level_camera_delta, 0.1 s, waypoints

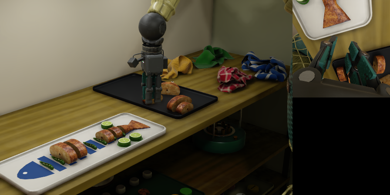R 19 563 1475, -1 100 -1, -26 1 97, 30. Base. Camera 656, 0 36 93, 100 0 0

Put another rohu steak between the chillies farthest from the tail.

R536502541500482499500 B500500500
